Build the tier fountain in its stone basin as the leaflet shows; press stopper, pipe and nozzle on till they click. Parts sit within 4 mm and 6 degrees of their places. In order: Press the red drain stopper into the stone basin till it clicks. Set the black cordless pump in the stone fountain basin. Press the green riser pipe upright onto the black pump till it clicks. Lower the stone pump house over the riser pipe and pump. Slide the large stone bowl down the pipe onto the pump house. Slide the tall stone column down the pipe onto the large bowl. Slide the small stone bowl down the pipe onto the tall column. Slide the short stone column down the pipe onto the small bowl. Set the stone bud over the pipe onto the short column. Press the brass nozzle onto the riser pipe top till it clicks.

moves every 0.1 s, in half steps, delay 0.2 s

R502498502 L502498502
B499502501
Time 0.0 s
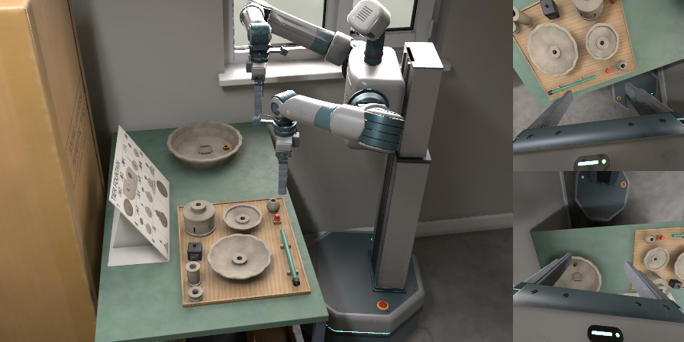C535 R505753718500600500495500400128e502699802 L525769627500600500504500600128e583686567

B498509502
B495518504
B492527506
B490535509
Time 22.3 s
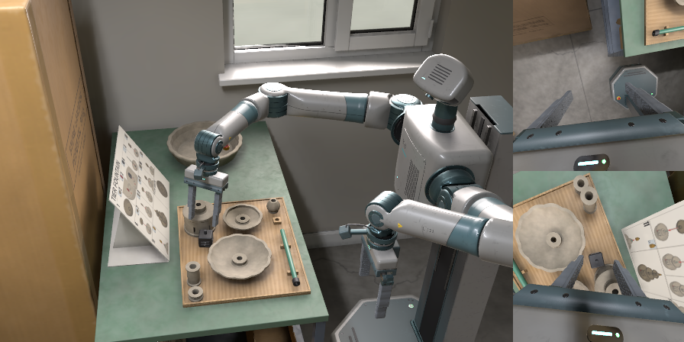C535 R462798609492598484405497531072e518733690 L577769507500600500486500599128e646686459

R505518505504464497500
R505514503504472497500
R505512503502480498500
R504510501502486498500
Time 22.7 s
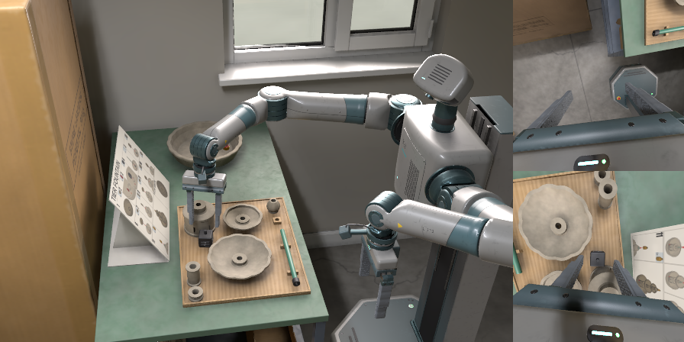C535 R463802610497599485400499509072e518735688 L577769507500600500486500599128e646686459

R503510504502490500500
R502508502500492500500
R503508504500494500500
R503506504
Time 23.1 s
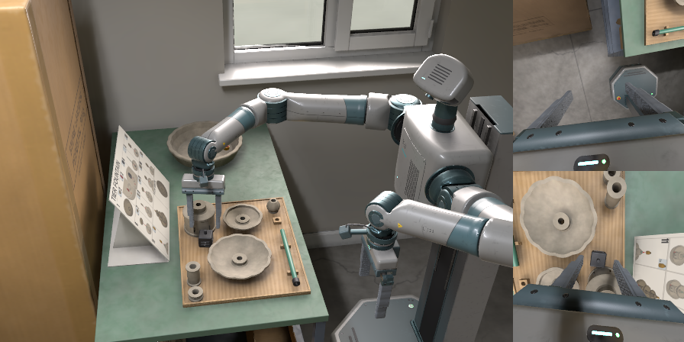C535 R463804610499599486400500502072e517736686 L577769507500600500486500599128e646686459

hold
hold
R500500502
hold
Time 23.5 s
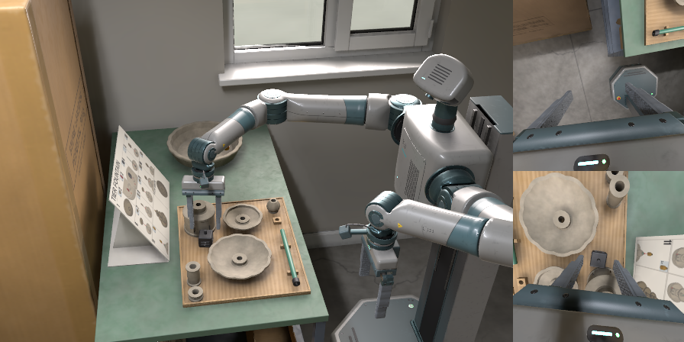C535 R463805610500599486400500501072e517736686 L577769507500600500486500599128e646686459

hold
R502498502
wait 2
R502514502
R502532502
R502550502
R500556502
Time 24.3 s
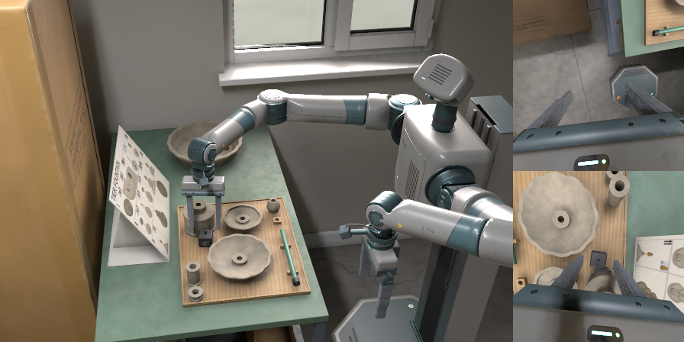C535 R463807610500599486400500501072e517737686 L577769507500600500486500599128e646686459

R500552502
R500542502
R502530502
R502518502
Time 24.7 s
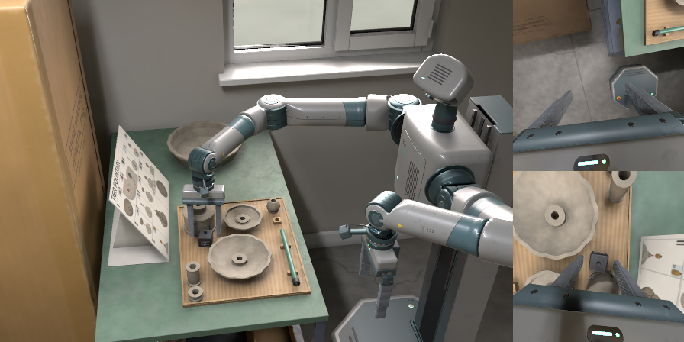C535 R463815610500599486400500501072e517742686 L577769507500600500486500599128e646686459

R502508502
hold
hold
R502498502500500500460
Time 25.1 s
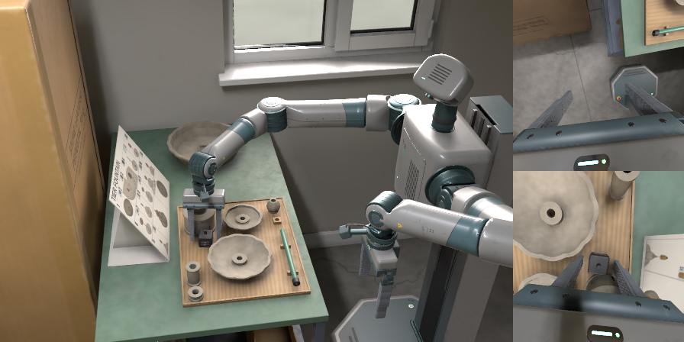C535 R463818610500599486400500501072e518744686 L577769507500600500486500599128e646686459

R502498502500500500460
R502498502500500500460
R502498502500500500490
R502498502500500500490
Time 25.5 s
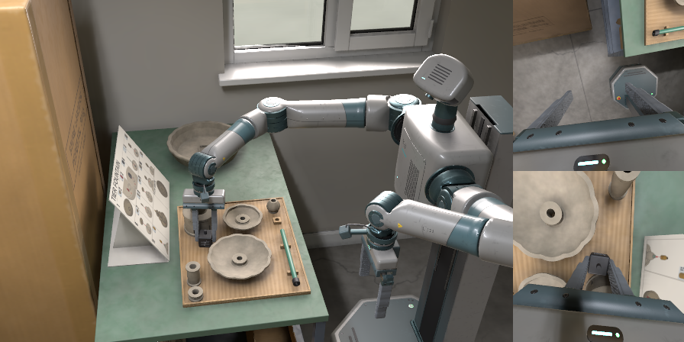C535 R463818610500599486400500501043e518744685 L577769507500600500486500599128e646686459

R502498502500500500490
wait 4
R502482498
R501462496
R501428492500502500500e496458487
R501400494500506500500e497440492
R501376506500512500500
R498364527500520500500
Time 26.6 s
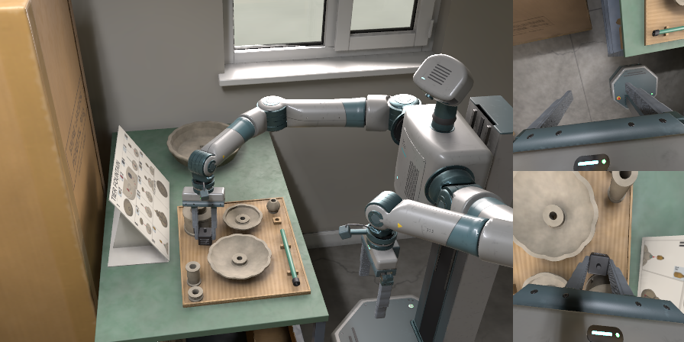C535 R463812609500599486400500501043e517739685 L577769507500600500486500599128e646686459

R495370558500528500500
R492384588500534500500
R491408615500538500500
R490428633500540500500
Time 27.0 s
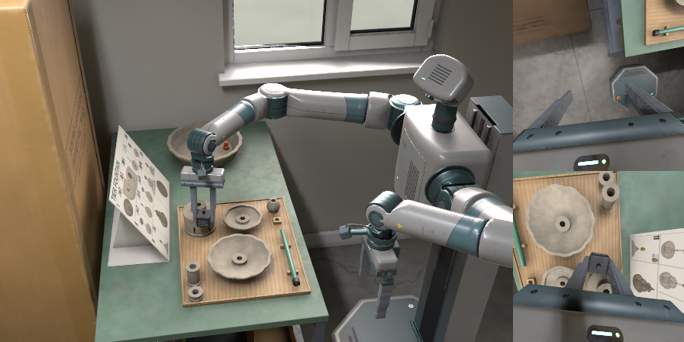C535 R462792613498599486401500512043e518727691 L577769507500600500486500599128e646686459

R489448644500542498500
R490462648500542498500
R488474650500542500500
R489484652500540500500
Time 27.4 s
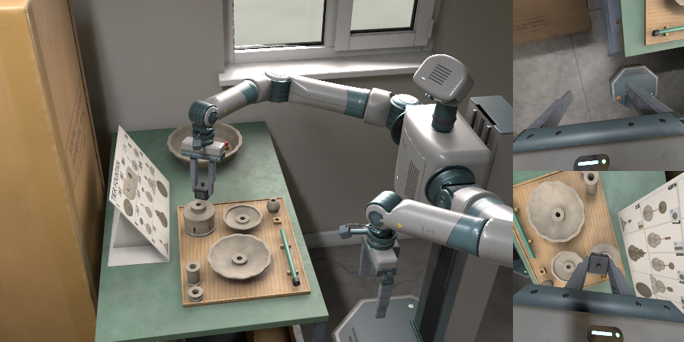C535 R460781633495599487406500533043e523722707 L577769508500600500486500599128e646686459

R489492654500540500500
R489498654500540500500
R489504654500542500500
R489508654502542500500e542500572
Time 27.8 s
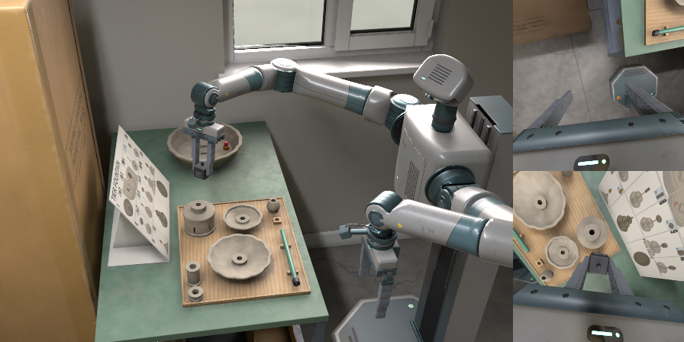C535 R458779657492599488415500553043e529723722 L577769507500600500486500599128e646686459

R489512654502542500500
R489514652500540500500
R489520652500542500500
R491526652500542500500
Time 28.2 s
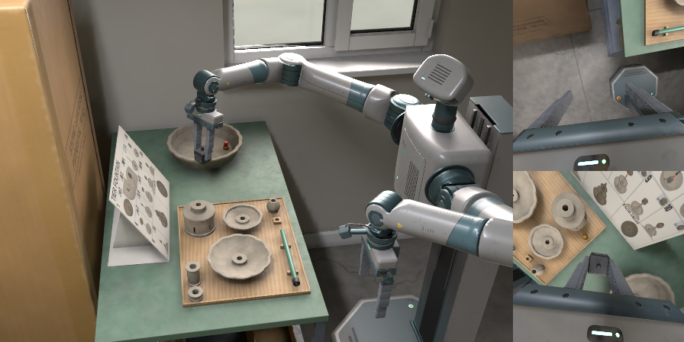C535 R456780681490599490430500571043e536723733 L577769508500600500486500599128e646686459

R491530652502542500500
R490532650502540500500
R490536650502540502500
R490542648500540502500
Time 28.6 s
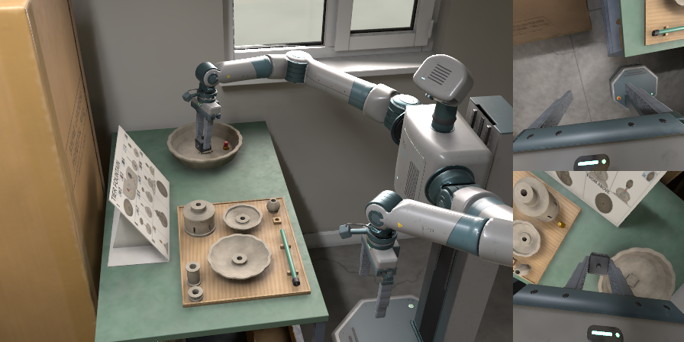C535 R454785704489599492447501585043e542726742 L577769508500600500486500599128e646686459

R491548643500540502500
R491554639500540500500
R492560623502534500500
R495562602502528502500
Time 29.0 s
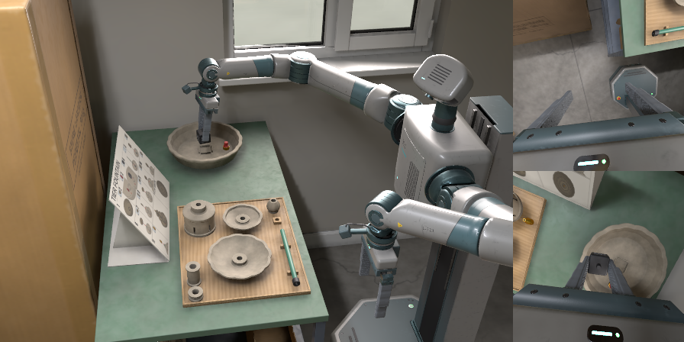C535 R452792727487599495467501594043e545730746 L577769508500600500486500599128e646686459

R496558576502518502500
R498552551502512502500
R501544530
R500534514
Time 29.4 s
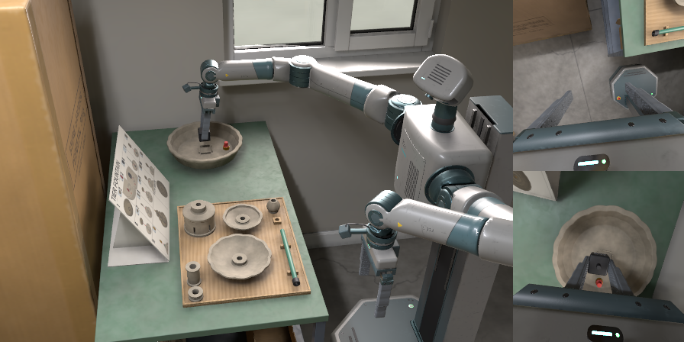C535 R451800742486599497480501598043e545733747 L577769508500600500486500599128e646686459

R503526506
R502518502500502500500
R502512500
R502508500
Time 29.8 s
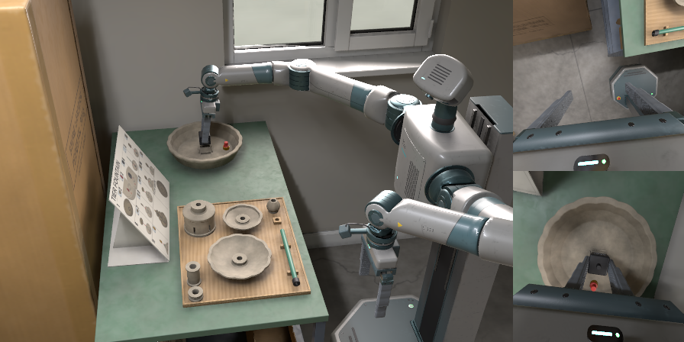C535 R450808746486599498483500599043e545737746 L577769508500600500486500599128e646686459

hold
hold
hold
hold
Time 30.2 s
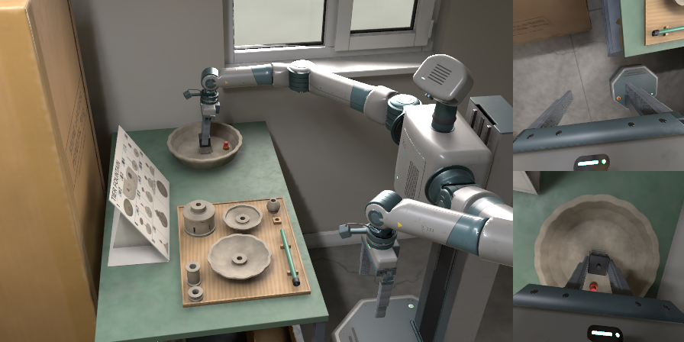C535 R450809746486599498484500599043e545738746 L577769508500600500486500599128e646686459

hold
hold
R504498497
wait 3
R502504498
R504512497
R504520497e495504495
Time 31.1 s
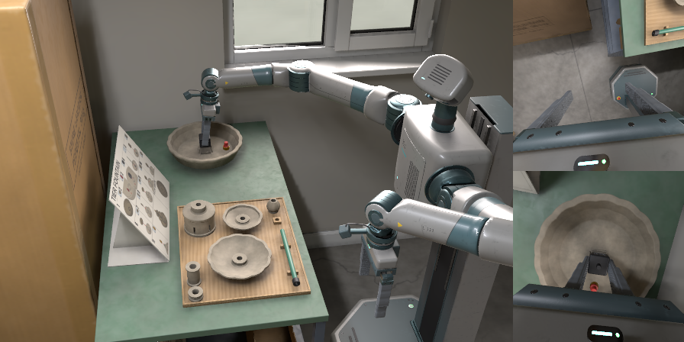C535 R450810746486599498484500599043e545738746 L577769508500600500486500599128e646686459

R504524499
R502524500500500502500
R502522500
R502516500
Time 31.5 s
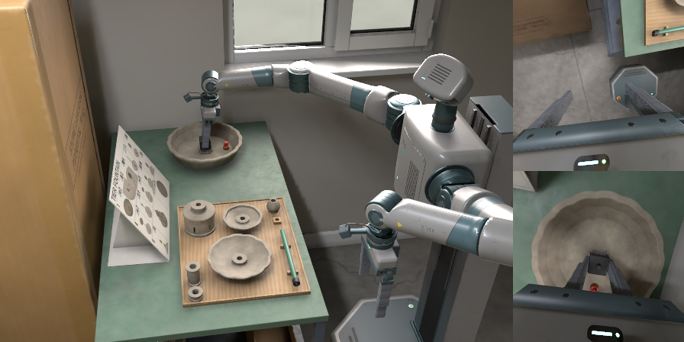C535 R451813745487599498484500599043e545739746 L577769508500600500486500599128e646686459

hold
hold
hold
R502498500500500500529
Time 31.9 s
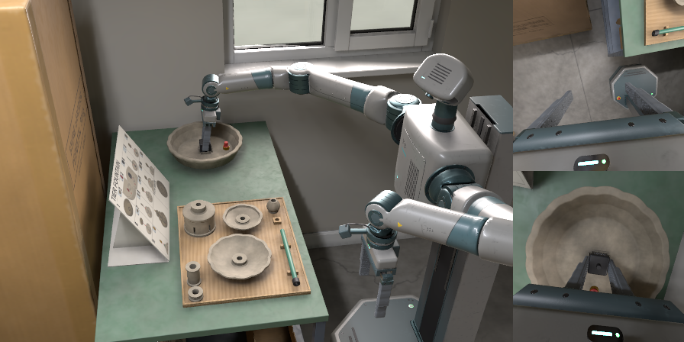C535 R451816745486599498484500599043e545740746 L577769508500600500486500599128e646686459

hold
hold
hold
hold
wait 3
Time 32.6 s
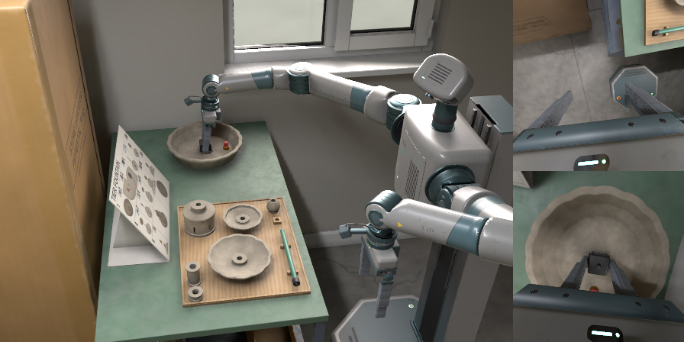C535 R450816745486599498484500599072e545740746 L577769508500600500486500599128e646686459

R504494499
R506478499
R510458498
R518428489500498500500
R528404473500496500500
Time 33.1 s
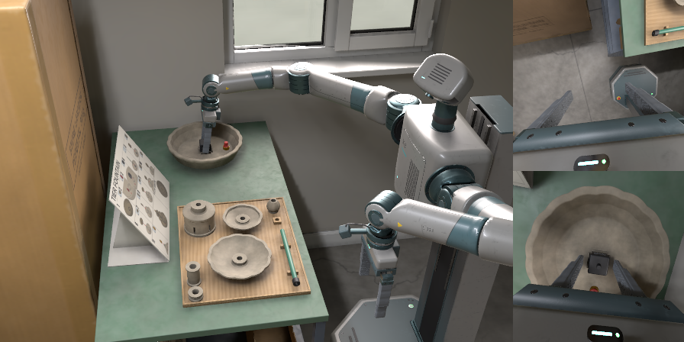C535 R451815745486599498484500599072e546739747 L577769508500600500486500599128e646686459

R541396444498488502500
R555402418496482503468
R566420394494472503500
R571438379492464503500
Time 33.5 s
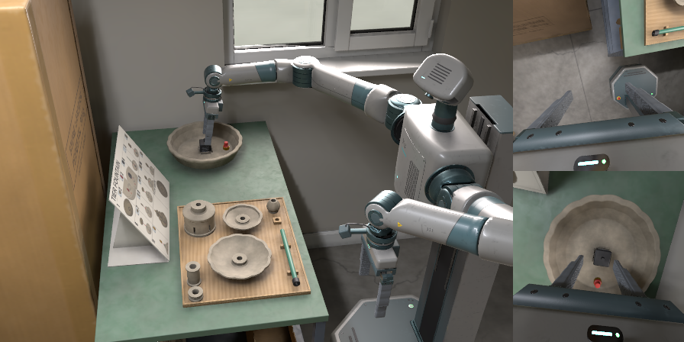C535 R455801741485599497481500598072e551733752 L577769508500600500486500599128e646686459

R571454369492460503500
R574468362492458503500e521490517
R574476358490456504500e516492512
R573484356490456504500
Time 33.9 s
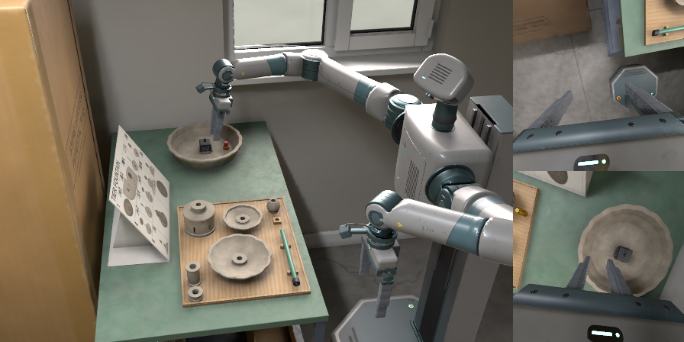C535 R465792723484598492463502593040e557730757 L577769508500600500486500599128e646686459

R573490356490456504500
R573494354490456504500
R573498354490456504500
R573500354490456504500
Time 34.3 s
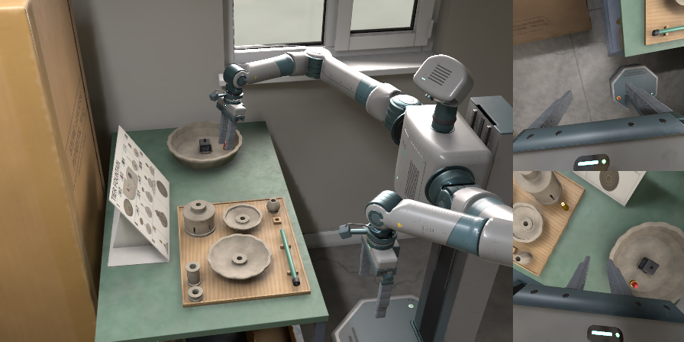C535 R475789703484598485445503584040e558730758 L577769508500600500486500599128e646687459

R573502354490456504500e469498475
R573506354490458504500
R573508356490458504500
R574512358490458504500
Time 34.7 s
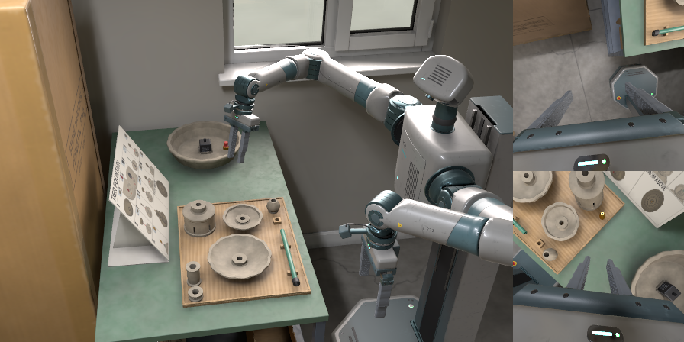C535 R487789678486596477425505566040e554730755 L577769508500600500486500599128e646686459

R572512358490456504500
R572514358493456505500
R572514358493456505500e441508439
R572516358493456505500
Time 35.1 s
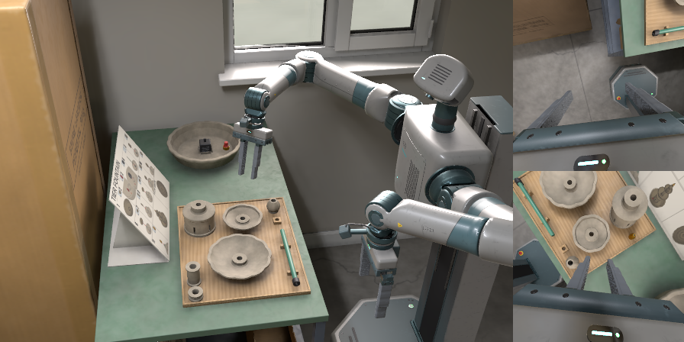C535 R498791656490595470412505547040e547731748 L577769508500600500486500599128e646686459

R572518358490458504500
R572520360490458504500
R572524360490458504500
R570526363491458506500e437522403
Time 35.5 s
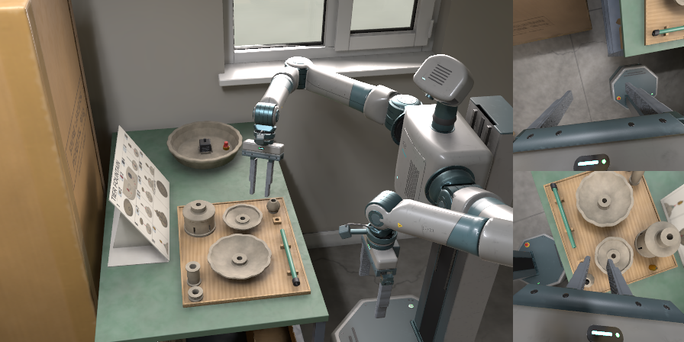C535 R509794633495594465403504525040e537733737 L577769508500600500486500599128e646686459

R570530363491458506500
R569532367491458506500
R565534376493464505500
R557536391494472503500
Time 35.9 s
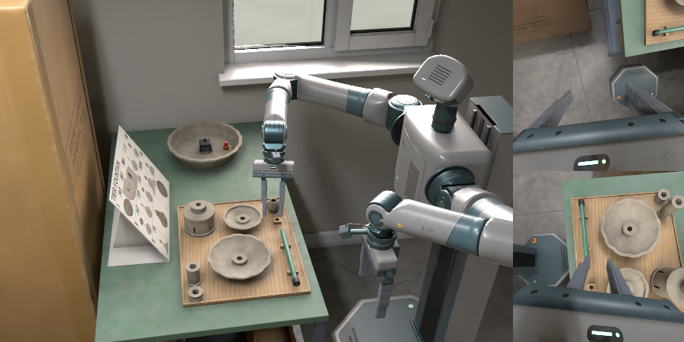C535 R520799612501592461400502502040e527737721 L577769507500600500486500599128e646687460

R544534414496482503500
R536532435496488501500
R523528458
R516528473
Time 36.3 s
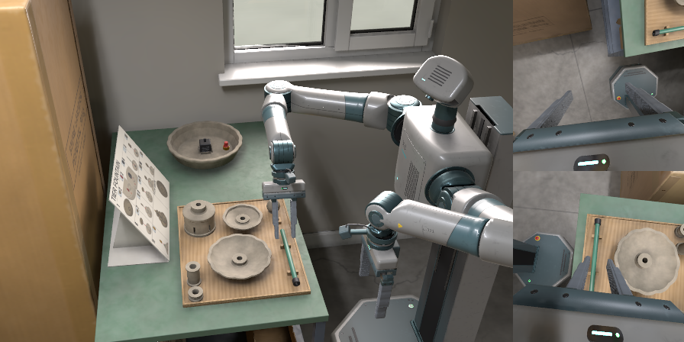C535 R528805595505591459401500487040e522742706 L577769507500600500486500599128e646687460

R510524486
R507518493
R504514497e499502496
R502510500e500498498
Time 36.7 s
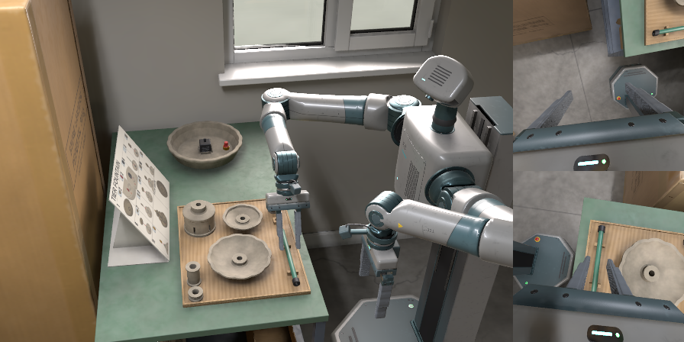C535 R531809590506591458401500485040e521745703 L577769507500600500486500599128e646687460

Re500498500
hold
hold
hold
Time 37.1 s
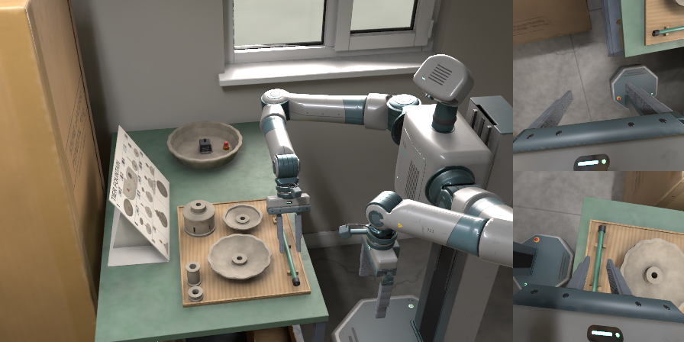C535 R531811589506591458401500485040e521745702 L577769507500600500486500599128e646686459

hold
hold
R501498504
hold
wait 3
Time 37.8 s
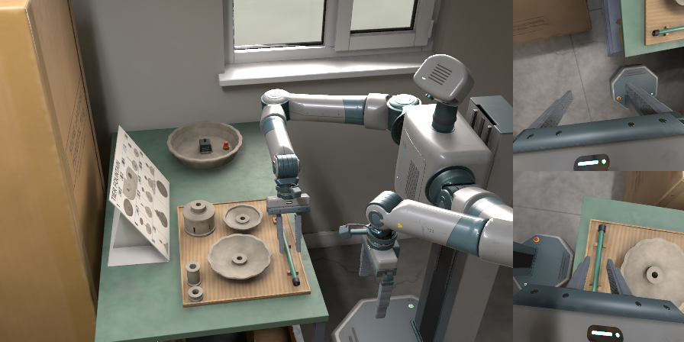C535 R531811590506591458401500485040e521745703 L577769507500600500486500599128e646686459

R501516504500498500500
R501532504
R501544506
R501544504
R503534504
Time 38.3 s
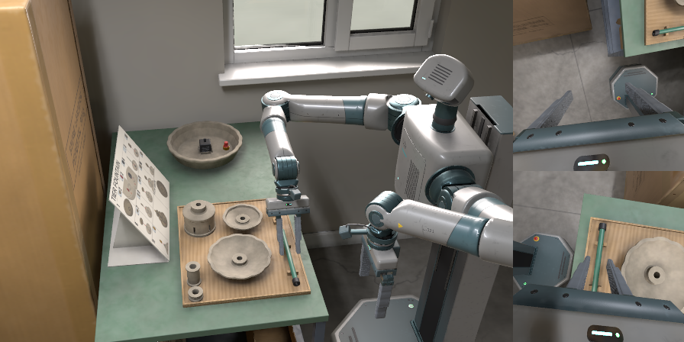C535 R531815590507591458401500484040e521748703 L577769507500600500486500599128e646686459

R502524502
hold
hold
hold
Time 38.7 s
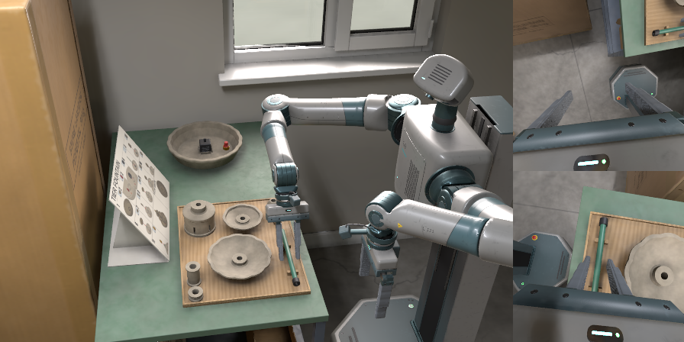C535 R531819590507591458401500484040e522751703 L577769507500600500486500599128e646686459

R501500504500500502460
hold
hold
hold
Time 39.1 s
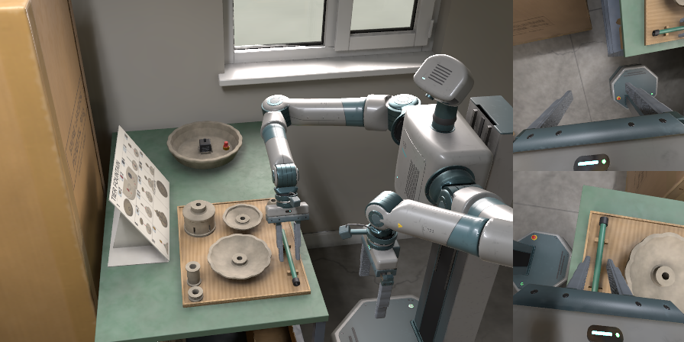C535 R531820590506591458401500484014e522751703 L577769507500600500486500599128e646686459

R502498502
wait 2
R500480502
R499460506
R490430524
R481414546504498499500
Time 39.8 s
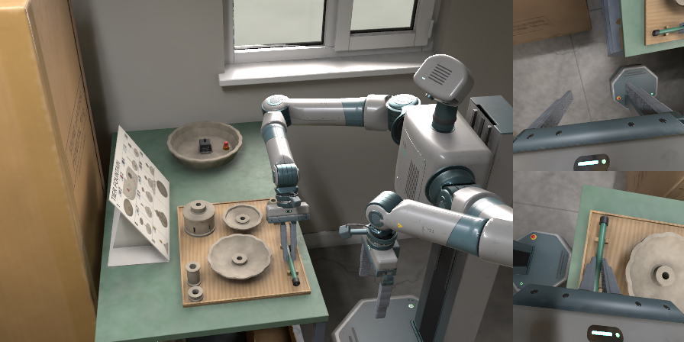C535 R531819590506591458401499484013e522750703 L577769507500600500486500599128e646686459

R466408575512498502500
R453414597521498505500e512414549 Le496496501
R444424617530498507500e513410544 Le496496501
R438432628536496508500e517410542
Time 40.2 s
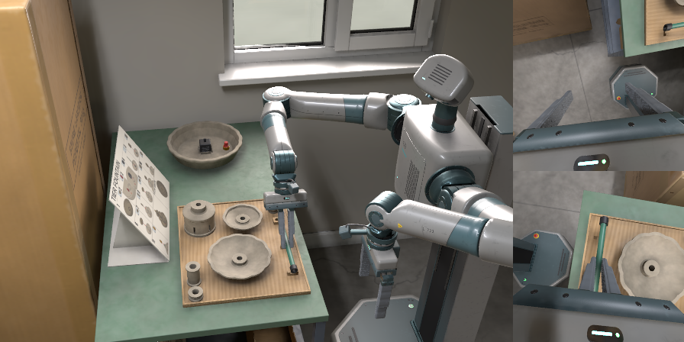C535 R527806597506592461401499484013e523740710 L577769507500600500486500599128e646686459

R437440634540496510500
R435446636542496509500
R434450641544496511500
R433452643544496511500
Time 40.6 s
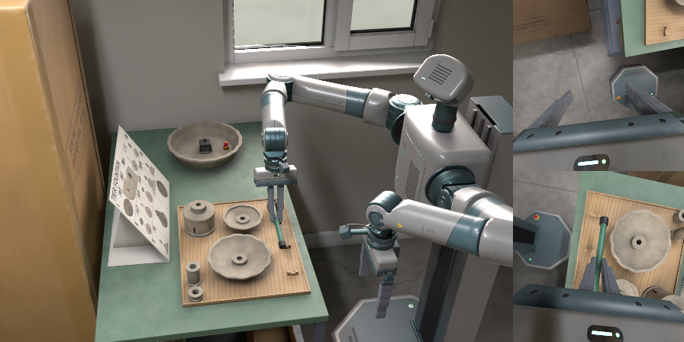C535 R517796617502598478402498482013e526727716 L577769507500600500486500599128e646686459

R431454643544496511500
R431456645544496511500e517450519
R431458645544496511500e517454517
R429460646544498511500e517458517
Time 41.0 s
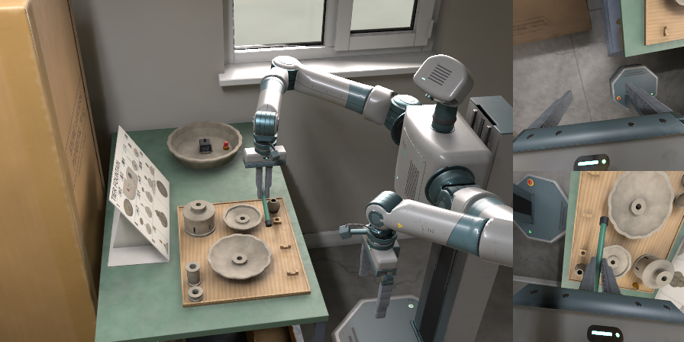C535 R507789638496600501402497479013e529719721 L577769507500600500486500599128e646686459

R429462646544498511500e517466519
R429462646545498513500e517466515
R431464645545496513500e518452509
R429462646545496513500e517452507
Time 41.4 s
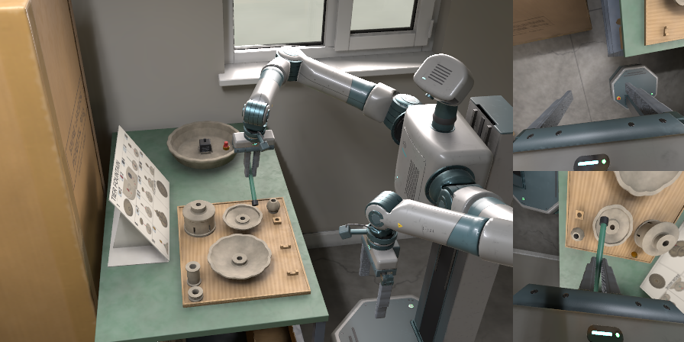C535 R495783660491597523403497477013e532713725 L577769507500600500486500599128e646686459

R429464646544496511500e519446505
R429464646544496511500e516452501
R429466646544496511500e515464504
R427466644545496513500e511478504
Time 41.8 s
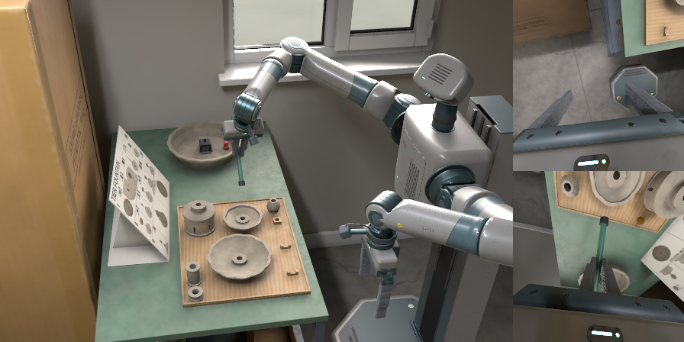C535 R484777682485588544404497474013e536705727 L577769507500600500486500599128e646686459

R429468644545496513500e507492507
R427470644545496513500e506500509
R429474646545496513500e504512513
R429476644544496511500e502520514
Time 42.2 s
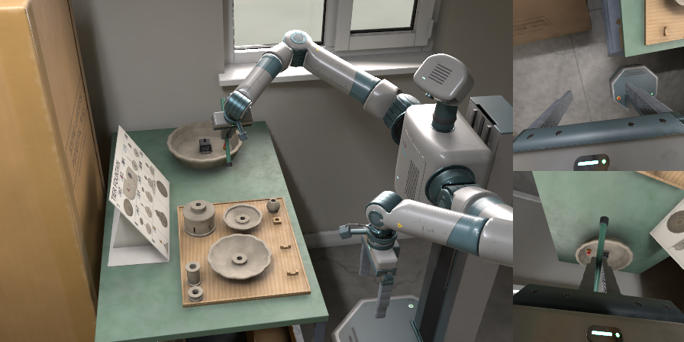C535 R473772704479575563404497471013e538702728 L577769508500600500486500599128e646686459

R429480644544496511500
R430484639542494511500
R436492626536494510500
R445500610528496508500
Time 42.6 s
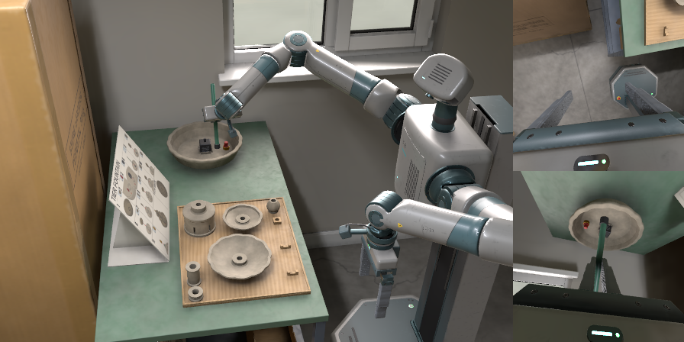C535 R461769726474558578405499469013e538705730 L577769508500600500486500599128e646686459

R458510586519496505500e493538509
R468520564513498504500e496546513
R479526542
R488526526
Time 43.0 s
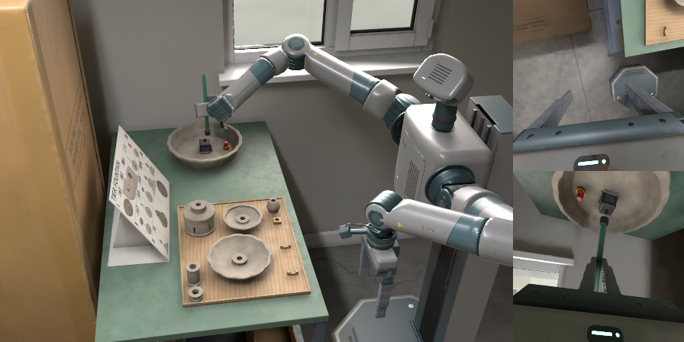C535 R453769743471545585405500468013e538710732 L577769508500600500486500599128e646686459

R494522513
R499518506
R500512502
R500510502
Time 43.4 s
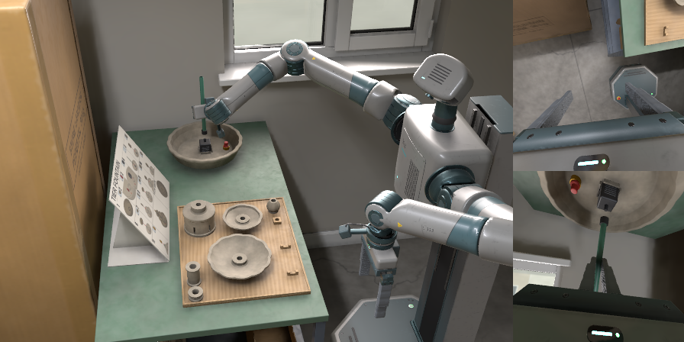C535 R450774747470543585405500467013e537714733 L577769508500600500486500599128e646686459

hold
hold
hold
hold
